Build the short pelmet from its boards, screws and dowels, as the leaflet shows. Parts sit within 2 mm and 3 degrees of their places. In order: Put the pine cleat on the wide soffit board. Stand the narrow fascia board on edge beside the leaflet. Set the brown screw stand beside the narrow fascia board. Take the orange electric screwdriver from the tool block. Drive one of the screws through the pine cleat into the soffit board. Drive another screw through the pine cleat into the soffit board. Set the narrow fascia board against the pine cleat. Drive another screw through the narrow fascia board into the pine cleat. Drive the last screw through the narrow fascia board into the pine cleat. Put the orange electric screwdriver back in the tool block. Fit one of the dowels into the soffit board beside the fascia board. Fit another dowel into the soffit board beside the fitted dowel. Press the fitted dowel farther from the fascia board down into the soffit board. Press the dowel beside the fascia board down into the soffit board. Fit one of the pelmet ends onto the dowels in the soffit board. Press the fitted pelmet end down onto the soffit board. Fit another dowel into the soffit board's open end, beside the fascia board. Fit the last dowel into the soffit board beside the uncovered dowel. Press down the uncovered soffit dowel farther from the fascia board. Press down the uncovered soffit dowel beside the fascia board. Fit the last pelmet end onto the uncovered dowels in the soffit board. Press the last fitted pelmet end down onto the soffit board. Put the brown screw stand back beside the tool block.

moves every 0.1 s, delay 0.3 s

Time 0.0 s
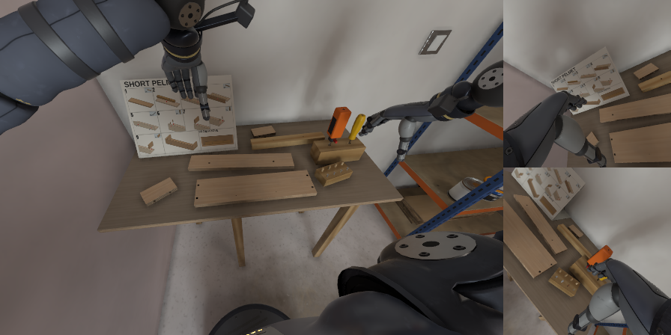C546 R587579346500600500460500592096t515488623i521606624m504606625r487607622l472604602e611501252 L468553352500600500540500408096t515512623i521394624m504394625r487393622l472396602e415528284

hold
R499499501
R498498505502499501500
R495497511506498504500
R492494519510498506500e509512504
R490490526514497507500e510514507
R488485533518497509500e515520509
R488481539521498510500e518526512
R490477544524500510500e518530515
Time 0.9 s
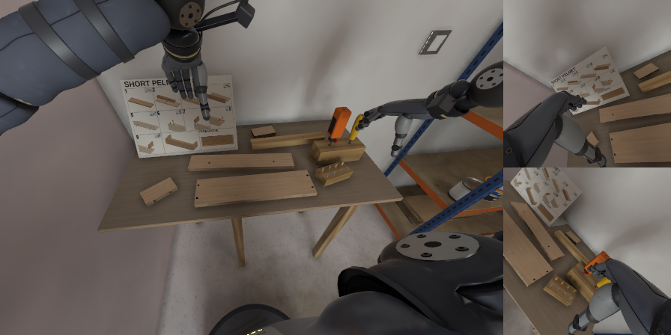C546 R583576355492599514457484589096t515488623i521606624m504606625r487607622l472604602e615506254 L468553352500600500540500408096t515512623i521394624m504394625r487393622l472396602e415528284

R493474547525503510500e517535519
R498472549526507510500e516539521
R502471550525511510500e513541526
R507474550522515509500e509542532
R510479549518519508500e505543535
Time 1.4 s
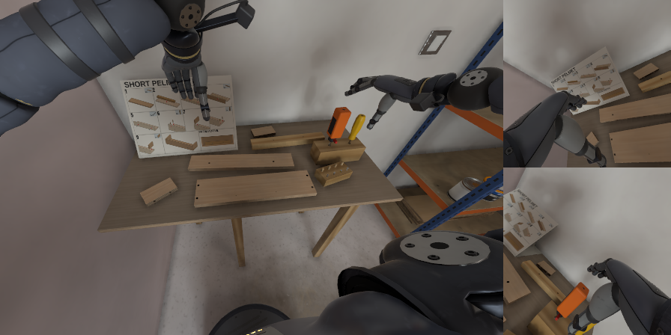C546 R578564378477583551464444574096t515488623i521606624m504606625r487607622l472604602e624523264 L468553352500600500540500408096t515512623i521394624m504394625r487393622l472396602e415528284

R511487546512521507500e500543538
R509497542506522505500e494541541
R504507538499522503500e488537544
R496516533492519502500e482533545
R486523527485515501500e478528545
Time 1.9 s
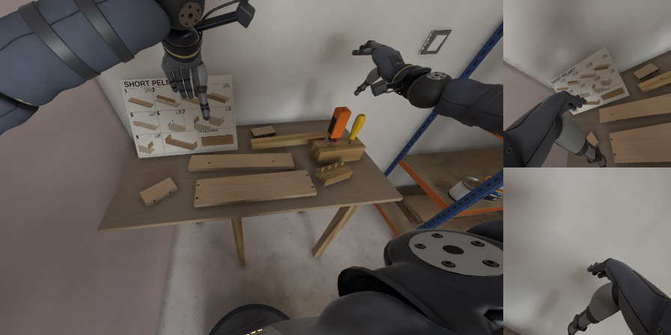C546 R584552408492558581499418558096t515488623i521606624m504606625r487607622l472604602e625546284 L468553352500600500540500409096t515512623i521394624m504394625r487393622l472396602e415528283

R476531521479511500500e472521546
R468535516474505501500
R463532512473500501500
R462526507474495501500
R460517501475491501500e470495529
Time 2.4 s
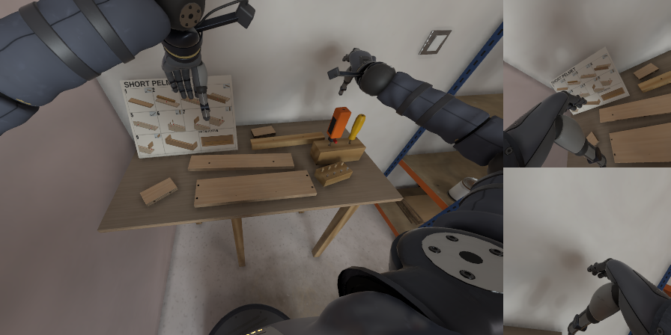C546 R577566421509577563517437576096t515488623i521606624m504606625r487607622l472604602e612560308 L468553352500600500540500409096t515512623i521394624m504394625r487393622l472396602e415528283

R459509496478489500500
R460503493481488500500
R463500492484487500500e477492516
R468497491487488500500e480491513
R474496491490490500500e484492510
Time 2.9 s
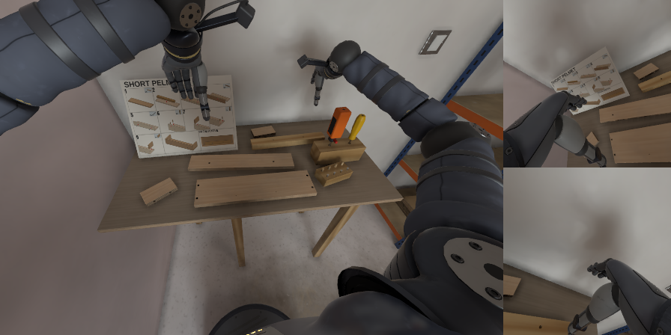C546 R555577421502598521505479598096t515488623i521606624m504606625r487607622l472604602e595559324 L468553352500600500540500409096t515512623i521394624m504394625r487393622l472396602e415528283

R480496493493492500500e488493507
R488496495496494500500
R495498498
hold
R500500500
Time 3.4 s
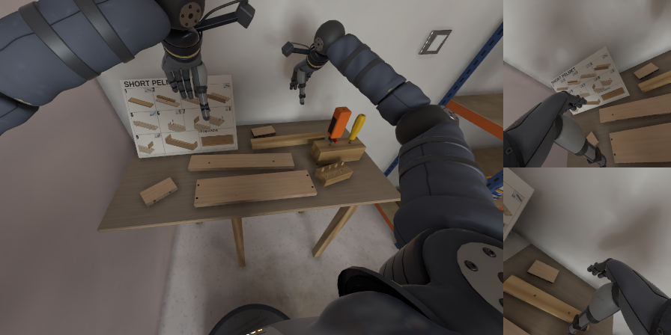C546 R541576416500600501486499599096t515488623i521606624m504606625r487607622l472604602e587555329 L468553352500600500540500408096t515512623i521394624m504394625r487393622l472396602e415528283

hold
hold
R500498499 L500498499
R500493499e500493500 L500493499e500493500
R500485500e500485500 L500485500e500485500
R500479500e499479500 L500479500e500480500
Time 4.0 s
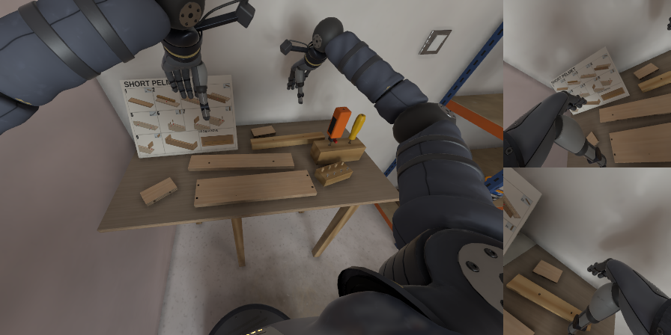C546 R540575415500600500484500599096t515488623i521606624m504606625r487607622l472604602e587555329 L468553352500600500540500409096t515512623i521394624m504394625r487393622l472396602e415528283

R500474499e498477501 L500475499e501477500
R500473499e498477501 L499474499e501476500
R500477500e499478500 L499477500e500478500
R500480500e500478500 L500479500e500479500
R500479500e500478500 L500479500e500479500
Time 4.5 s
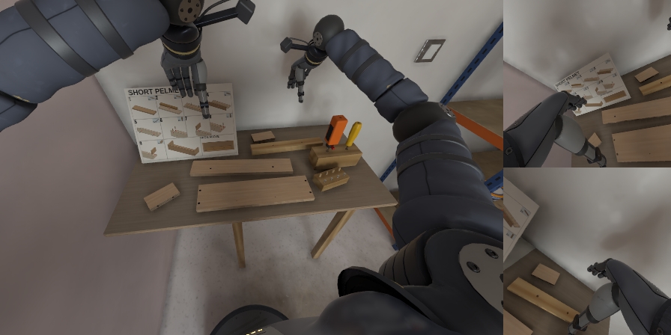C546 R540574415500600500484500599096t515488623i521606624m504606625r487607622l472604602e586555330 L468551352500600500540500409096t515512623i521394624m504394625r487393622l472396602e416528283

R500478500e500479500 L500479500e500479500
R500480499e500479500 L500480500e500480500
R500481499e500480500 L500481499e500480500
R500481500e500481500 L500482499e499481500
R500486500e500482500 L500485500e498483501
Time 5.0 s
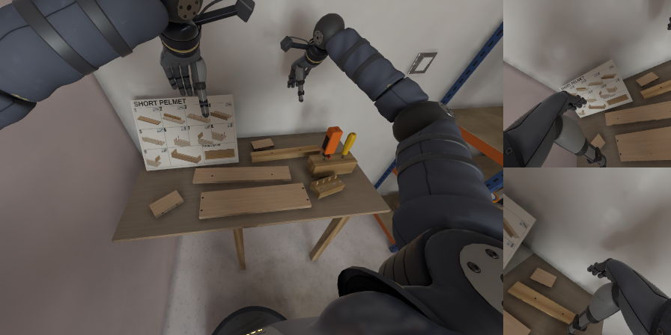C546 R540574415500600500484500599096t515488623i521606624m504606625r487607622l472604602e587554329 L468551352500600500540500409096t515512623i521394624m504394625r487393622l472396602e416527283

R500493500e501489500 Le499490501
L500499500
hold
hold
hold
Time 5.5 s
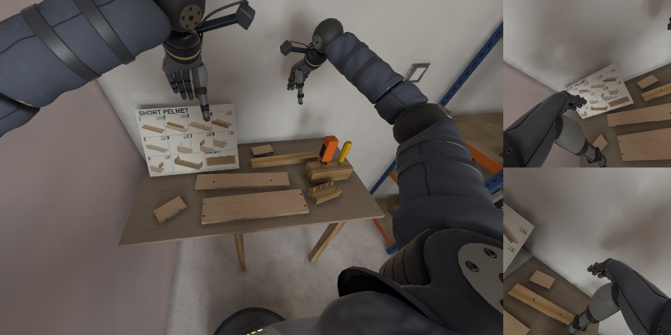C546 R540576416500600500484500599096t515488623i521606624m504606625r487607622l472604602e587555329 L468554352500600500540500409096t515512623i521394624m504394625r487393622l472396602e415528284

hold
B501500494
B502500480
R501500500 B503500463
R504501500 L503500501 B505500448
B506500439
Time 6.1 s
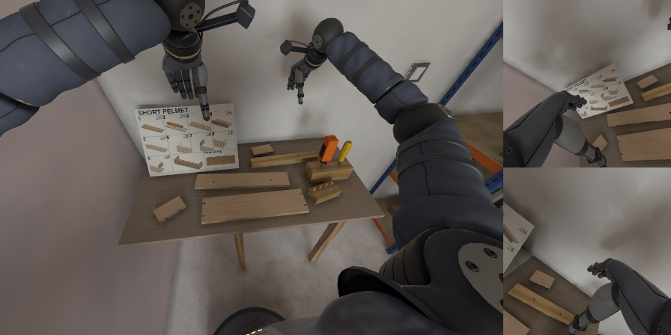C546 R540575416500600501484499599096t515488623i521606624m504606625r487607622l472604602e588555329 L468553352500600500540500409096t515512623i521394624m504394625r487393622l472396602e416528284

R503500500 B507500435
L501499500 B507500437
B506500443
B504500455
L498499498 B503500470
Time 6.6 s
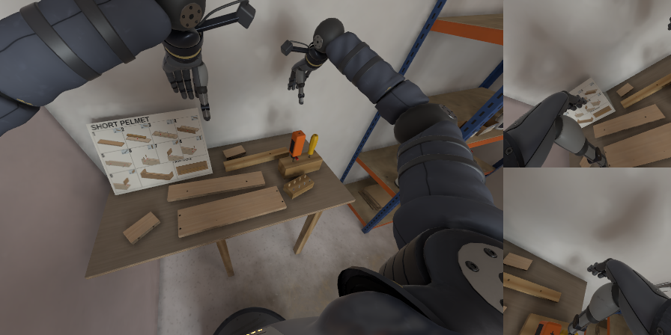C546 R540576415500600500484500599096t515488623i521606624m504606625r487607622l472604602e587555329 L468553352500600500540500408096t515512623i521394624m504394625r487393622l472396602e415528283

R498499499 B501500487
R496499500 L496500499
L496500499
hold
hold
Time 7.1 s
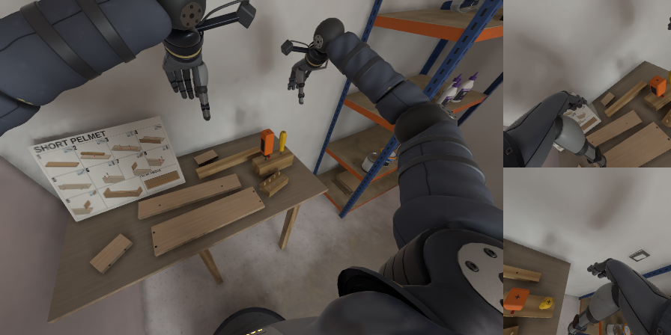C546 R540576415500600500484500599096t515488623i521606624m504606625r487607622l472604602e586555329 L468553352500600500540500409096t515512623i521394624m504394625r487393622l472396602e415528283

hold
R490500499500499500500t500503501i500497501m500497500r500497500l500498501
R476500498500498500500t500511501i500489501m500488500r500488500l500491504
R462499498500497500500t500512501i500489501m500488500r500488500
R453499497500496500500t500513500i500488500m500488500r500489500
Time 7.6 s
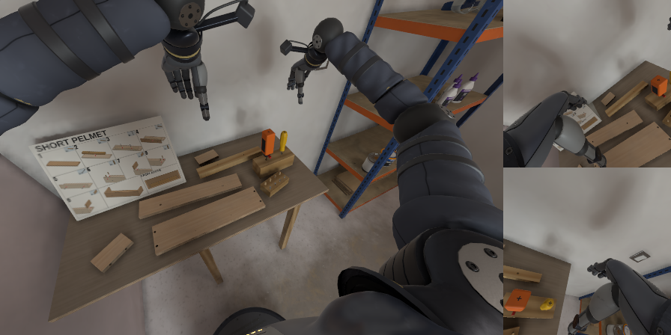C546 R539576416500600500484500599096t515488623i521606624m504606625r487607622l472604602e586555330 L468553352500600500540500409096t515512623i521394624m504394625r487393622l472396602e415528283

R449500497500496500500t500511500i500489500m500488500r500489500l501494503
R449500497500496500500t500506501i500497500m500497500r500493500l501494503
R449499497500496500500t501524499i500488500m500492500r500494500l501492503e467495510
R449500497500496500500t500503500i500499500m500499500e465495508
R449504497500496500500t501518498i500490500m500494500e465497507 Le501500500
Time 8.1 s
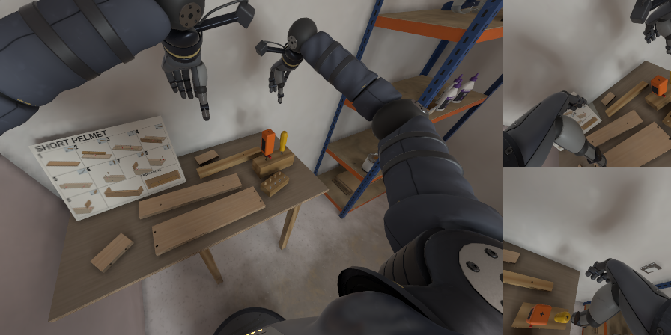C546 R516576414500600500478500597068t515505624i521588626m504588625r488589622l472594607e572555336 L468553352500600500540500409096t515512623i521394624m504394625r487393622l472396602e415528284

R450511497500495500500t499491500i500502500m500499500
R457522497501495500500
R466534498501495500500m500501500
R479544499500495500500
R488548499500496501500
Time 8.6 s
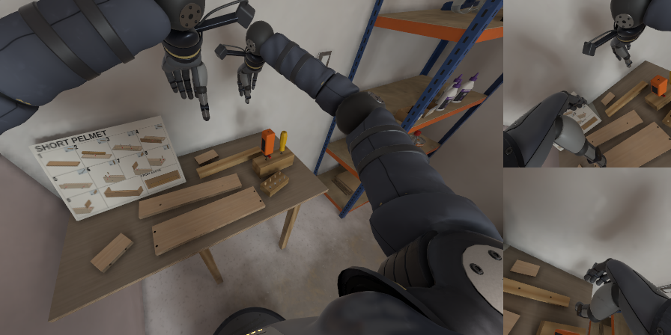C546 R488579413500600500469500595051t515517625i521582626m504584625r488586622l473587610e553555339 L468553352500600500540500408096t515512623i521394624m504394625r487393622l472396602e415528283

R493551499500496501500
R494551499500496500500e499522497
R494551500500496500500e497519497
R494551500500496500500
R494551499500496500500
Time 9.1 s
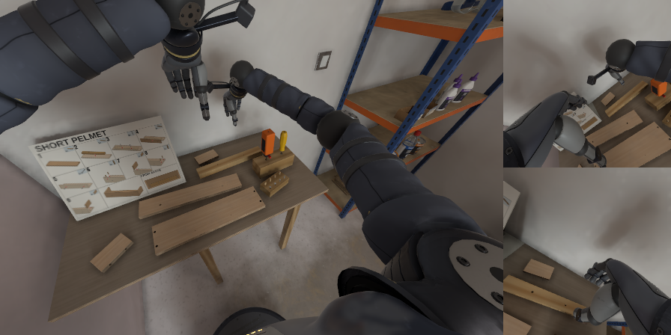C546 R479605412500600500461500592060t514509625i521584626m504585625r488586622l473587610e549567338 L468553352500600500540500408096t515512623i521394624m504394625r487393622l472396602e415528283

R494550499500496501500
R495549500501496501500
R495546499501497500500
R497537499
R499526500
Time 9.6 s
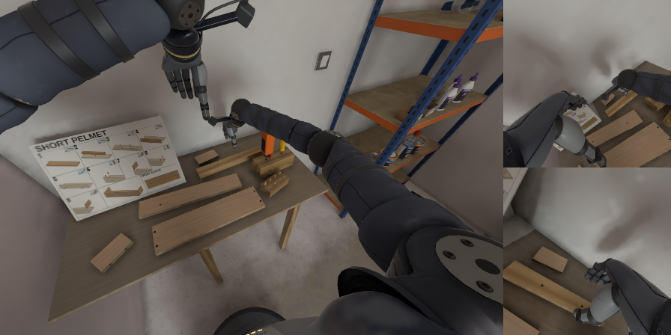C546 R475633412500600499454500589060t514509625i521584626m504585625r488586622l473587610e544579335 L468553352500600500540500409096t515512623i521394624m504394625r487393622l472396602e415528283

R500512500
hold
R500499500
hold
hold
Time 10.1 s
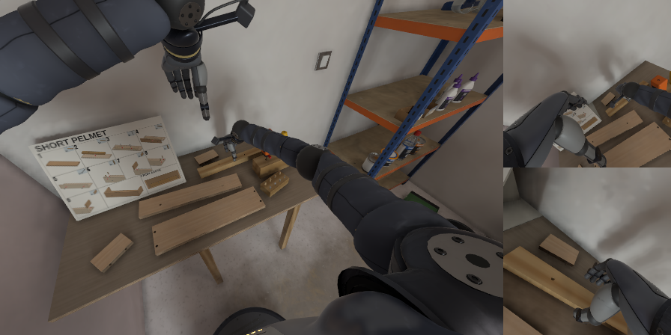C546 R474648412500600500452500588060t514509625i521584626m504585625r488586622l473587610e540585333 L468553352500600500540500408096t515512623i521394624m504394625r487393622l472396602e415528283

R499499495
R498499490
R500500488
R500500489
R499500493
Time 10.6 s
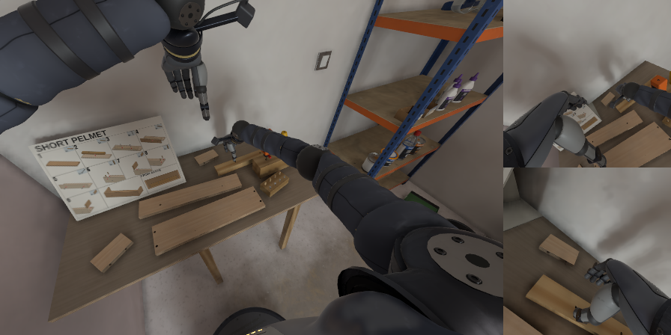C546 R474648411500600500452500588060t514509625i521584626m504585625r488585622l473587610e542585333 L468553352500600500540500408096t515512623i521394624m504394625r487393622l472396602e415528283

hold
R500500500
hold
R500498499e502496501
R502492494501498501500
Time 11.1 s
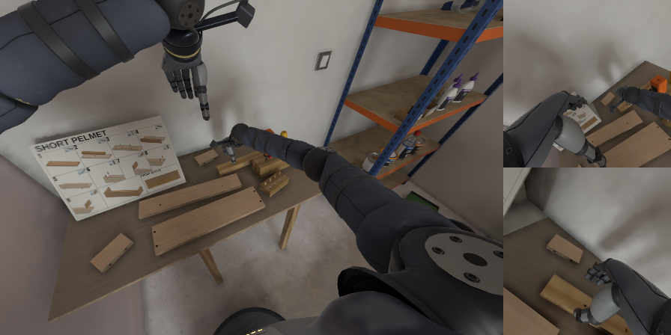C546 R474648407500600500452500588060t514509625i521584626m504585625r488585622l473587610e545586333 L468553352500600500540500408096t515512623i521394624m504394625r487393622l472396602e415528283

R504485488502496502500
R506476480504495504500
R508469473505493505500
R509466470506492505500
R509464469506491506500
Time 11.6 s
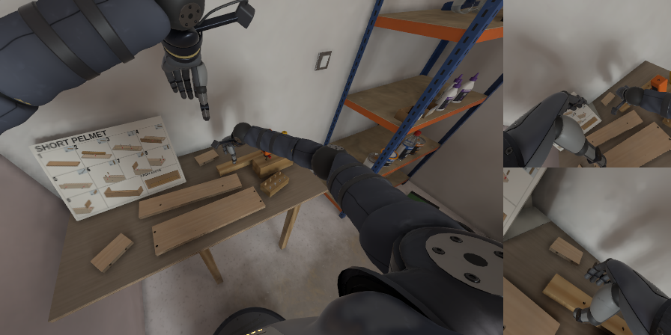C546 R476640401496600505447493585060t514509625i521584626m504585625r488585622l473587610e555585333 L468553352500600500540500408096t515512623i521394624m504394625r487393622l472396602e415528283

R509463469506491506500
R509464469506492506500e535487493
R509464470506492505500
R509464470505491505500
R509464469505491506500
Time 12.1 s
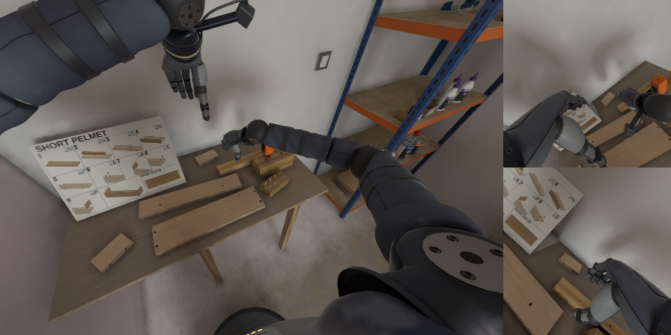C546 R480622386485598515437479575060t514509625i521584626m504585625r488585622l473587610e577580329 L468553352500600500540500408096t515512623i521394624m504394625r487393622l472396602e415528283

R509464470506491506500
R508466471506492505500
R507469473505492505500
R506475479504494504500
R504483486502496503500
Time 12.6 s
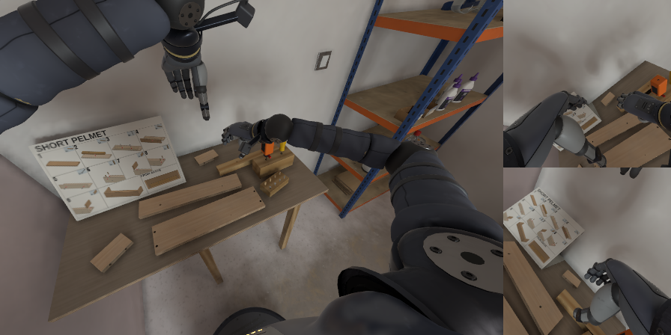C546 R484600368471593524428462559060t514509625i521584626m504585625r488585622l473587610e593574323 L468553352500600500540500408096t515512623i521394624m504394625r487393622l472396602e415528283

R502491493
R500497498500499500500
hold
hold
B500500499
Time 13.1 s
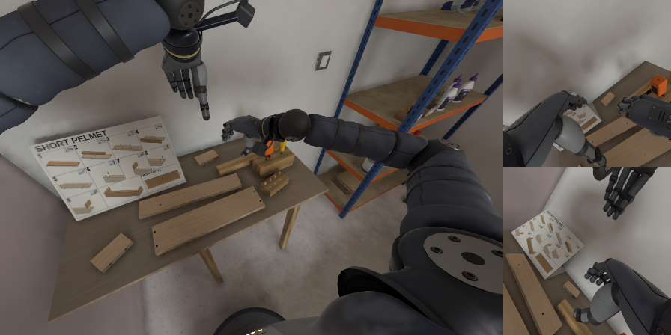C546 R486594363466591525427458554060t514509625i521584626m504585625r488585622l473587610e598570320 L468553352500600500540500409096t515512623i521394624m504394625r487393622l472396602e415528283

B503500493
B509500481
R501501502 B516500466
B521499453
R502502503 L502502504 B526499443
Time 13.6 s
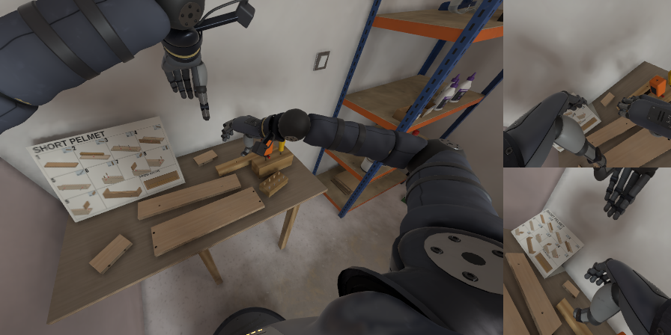C546 R486593363466591525427458554060t514509625i521584626m504585625r488585622l473587610e598571321 L468553352500600500540500408096t515512623i521394624m504394625r487393622l472396602e415528285

B530498436
B532498431
B533498428
R501500500 L501499500 B533498428
B532498430
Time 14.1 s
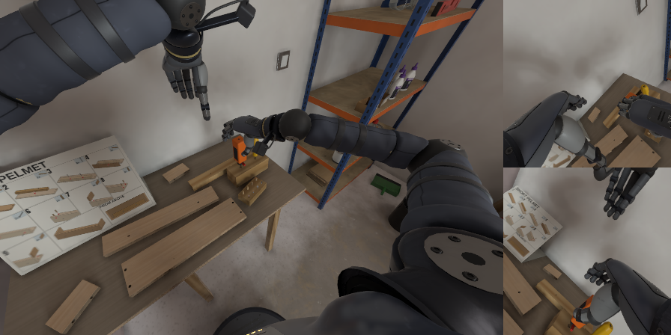C546 R486594363466591525427458554060t514509625i521584626m504585625r488585622l473587610e598570320 L468553352500600500540500408096t515512623i521394624m504394625r487393622l472396602e415528283

B530498436
R500499499 B527498443
B522499453
L499499498 B516499466
L498499497 B510499479
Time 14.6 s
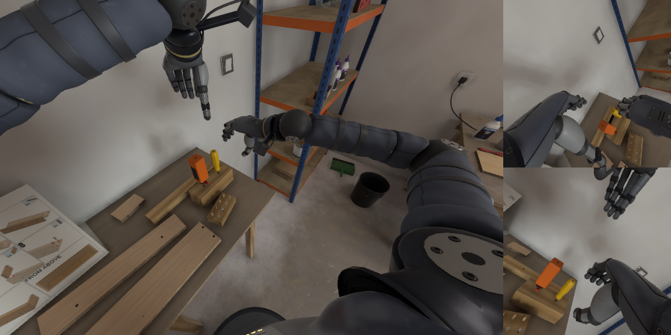C546 R486594363466591524427458554060t514509625i521584626m504585625r488585622l473587610e598570319 L469553352500600500540500408096t515512623i521394624m504394625r487393622l472396602e416527283

R498498497
L498499497 B500499504
B500499514
R499500499 B500499524
R498501501 L498501500 B500499534
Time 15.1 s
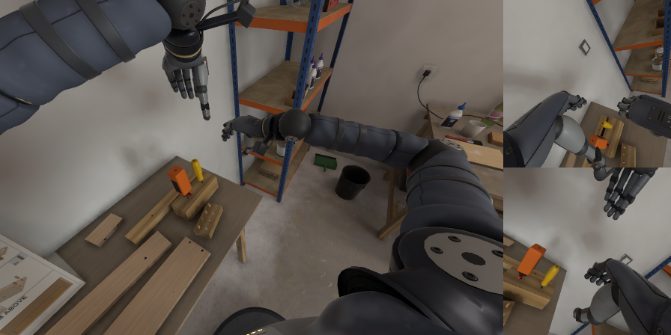C546 R486594363466591524427458554060t514509625i521584626m504585625r488585622l473587610e598570320 L468553352500600500540500409096t515512623i521394624m504394625r487393622l472396602e415528283

B500499543
R498500499 B500499551
L498499499 B500499558
R498499499 B500499563
B500499569
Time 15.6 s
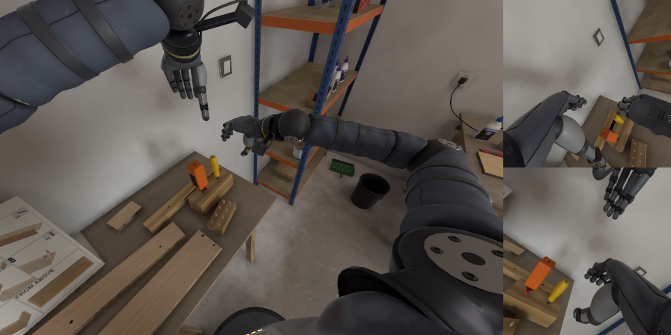C546 R485594363466591525427458554060t514509625i521584626m504585625r488585622l473587610e598571320 L468553352500600500540500409096t515512623i521394624m504394625r487393622l472396602e415528283

B500499573
B501499576
B501499578
B500499579
B500499578
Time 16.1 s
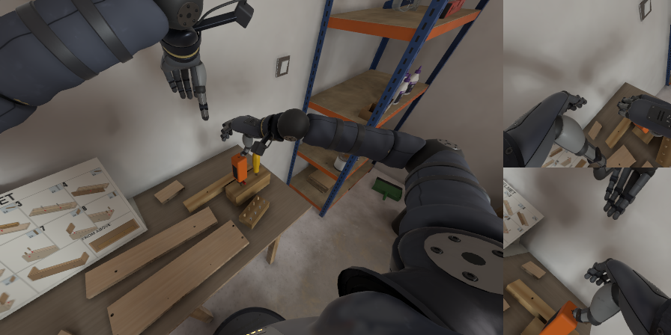C546 R485594363466591525427458554060t514509625i521584626m504585625r488585622l473587610e597571320 L468553352500600500540500409096t515512623i521394624m504394625r487393622l472396602e415528283

L500499498 B501499576
B501499573
L500500500 B501499569
B501499564
B500499557
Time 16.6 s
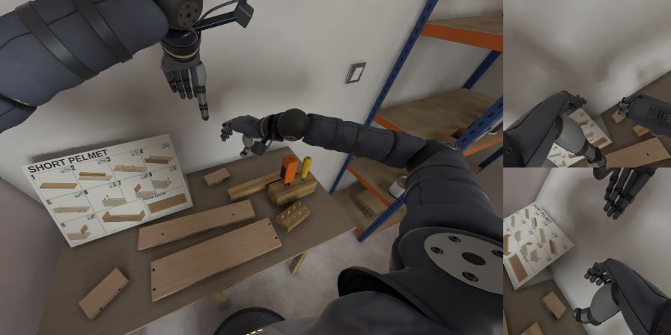C546 R485594363466591525427458554060t514509625i521584626m504585625r488585622l473587610e597571320 L468553352500600500540500408096t515512623i521394624m504394625r487393622l472396602e415528283

B500499549
L502499499 B501499540
R502500499 B501499532
B501499524
R502500501 B501499514
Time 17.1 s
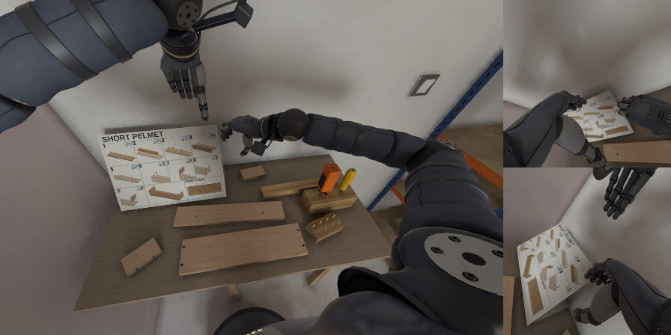C546 R485594363466591525427458554060t514509625i521584626m504585625r488585622l473587610e598571321 L468553352500600500540500408096t515512623i521394624m504394625r487393622l472396602e415528284

L502500500
hold
hold
hold
L499500500
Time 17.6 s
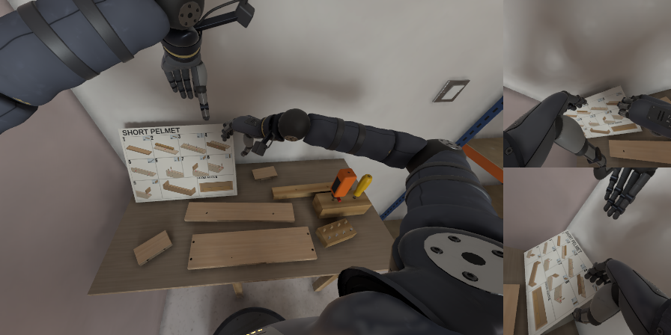C546 R486594363466591525427458554060t514509625i521584626m504585625r488585622l473587610e598571320 L468553352500600500540500408096t515512623i521394624m504394625r487393622l472396602e415528283

hold
R500500499
hold
hold
hold
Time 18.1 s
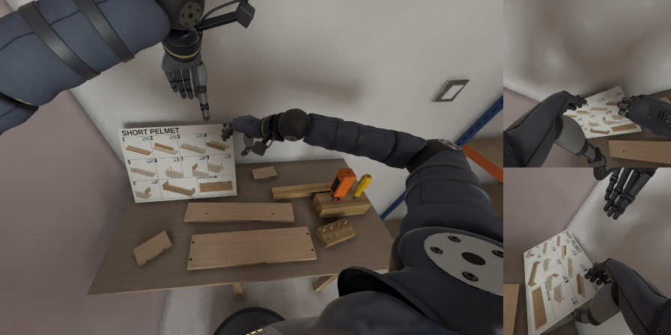C546 R486594363466591525427458554060t514509625i521584626m504585625r488585622l473587610e598571320 L468553352500600500540500408096t515512623i521394624m504394625r487393622l472396602e415528283

R504503500500496499500 B500500500
R509506501501492498500
R515508502502488497500
R519511501502484497500
R522512502502483497500
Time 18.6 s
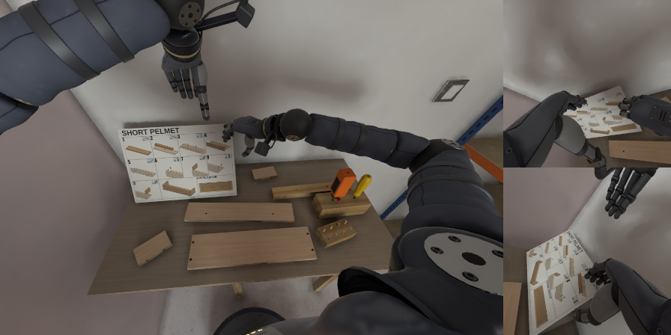C546 R488595363466591523423459549060t514509625i521584626m504585625r488585622l473587610e600569319 L468553352500600500540500408096t515512623i521394624m504394625r487393622l472396602e415528283

R522512503502482496500
R521512503502482496500
R520513502502482496500
R521513502502481496500
R521512502502481497500
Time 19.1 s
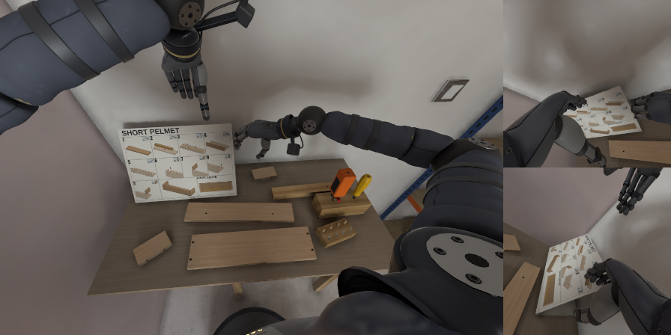C546 R499602364466593516409463520060t514509625i521584626m504585625r488585622l473587610e606566314 L468553352500600500540500408096t515512623i521394624m504394625r487393622l472396602e415528284

R521512501502481497500
R521512501503481496500
R520512502503482496500
R520513502502482496500
R520513502502482496500
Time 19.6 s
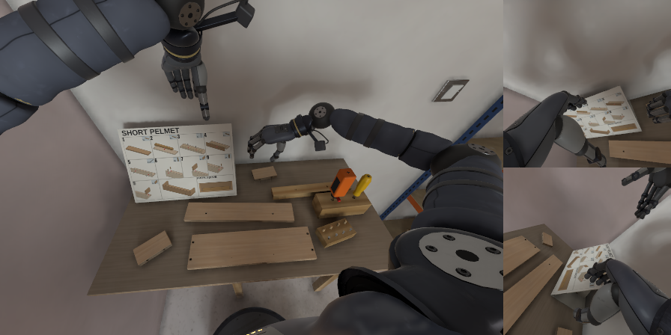C546 R511609365468594508406470485060t514509625i521584626m504585625r488585622l473587610e606569313 L468553352500600500540500408096t515512623i521394624m504394625r487393622l472396602e415528283

R521512502502482496500
R521512502502482496500
R521512502502482496500
R520513502502482496500e489501509
R520513502503482495500e489500509
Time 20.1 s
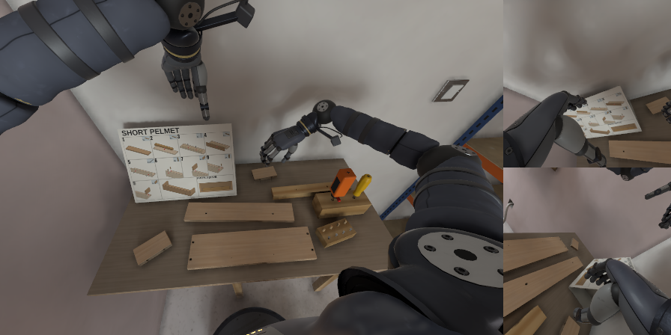C546 R523616365473596502415477453060t514509625i521584626m504585625r488585622l473587610e601572317 L468553352500600500540500409096t515512623i521394624m504394625r487393622l472396602e415528283

R520512502503482495500e489501508
R520512502502482496500e489501508
R521513502502482496500
R521513502502482496500
R520512501502483496500
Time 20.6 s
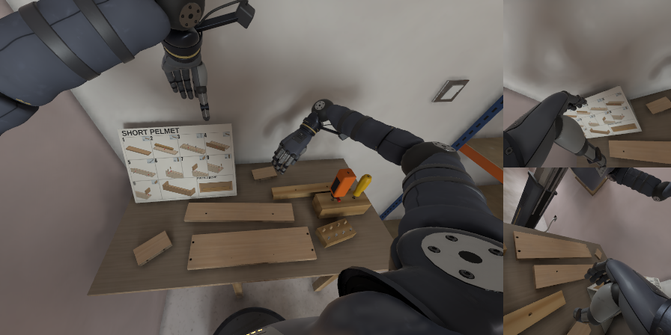C546 R535623366480598498435485425060t514509625i521584626m504585625r488585622l473587610e596572321 L468553352500600500540500408096t515512623i521394624m504394625r487393622l472396602e415528284

R520512501502482495500
R520512502503482495500
R520512502503482496500
R521513501502482496500
R521513501502482496500
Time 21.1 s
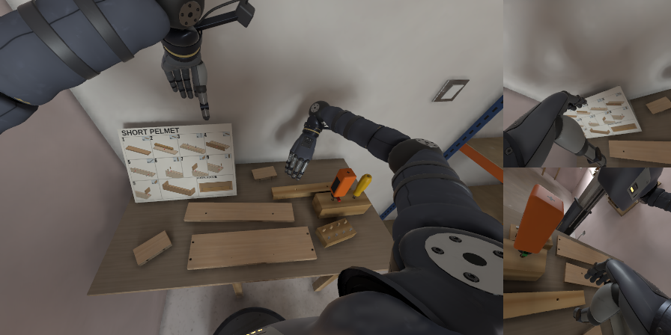C546 R547630367489599497464493407060t514509625i521584626m504585625r488585622l473587610e591573324 L468553352500600500540500408096t515512623i521394624m504394625r487393622l472396602e415528283

R520513501502482496500
R520513501502483496500
R519516501502484496500
R517519501502485496500
R510522500501491498500
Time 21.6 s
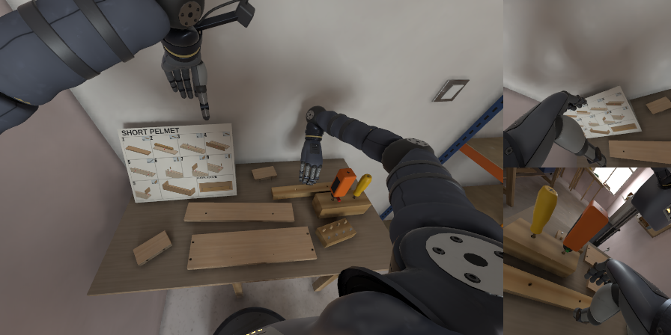C546 R558637368496600498497498400060t514509625i521584626m504585625r488585622l473587610e588574325 L468553352500600500540500408096t515512623i521394624m504394625r487393622l472396602e415528283

R503521500501497499500
R500513500e497501501
hold
hold
hold
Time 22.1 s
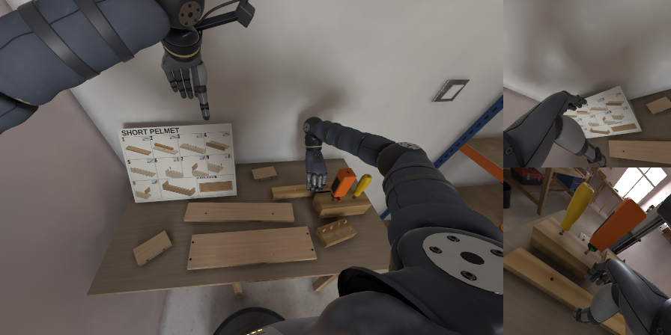C546 R563648368500600500512500401060t514509625i521584626m504585625r488585622l473587610e587577326 L468553352500600500540500408096t515512623i521394624m504394625r487393622l472396602e415528283

hold
R501508499
R503516499
R502518499
R502517498500501500500
R501516498m500503500
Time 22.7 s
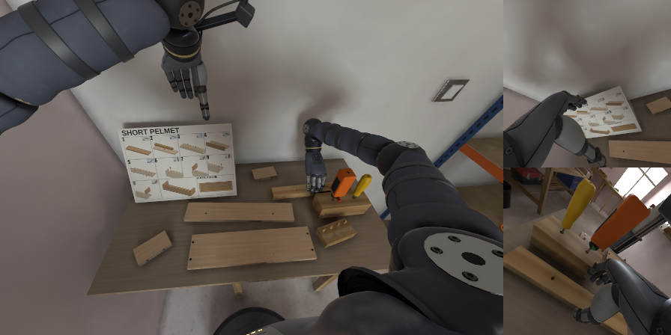C546 R564650368500600500512500401060t514509625i521584626m504584625r488585622l473587610e586578326 L468553352500600500540500408096t515512623i521394624m504394625r487393622l472396602e415528284

R501514498
R501508498
Rm500503500
hold
hold
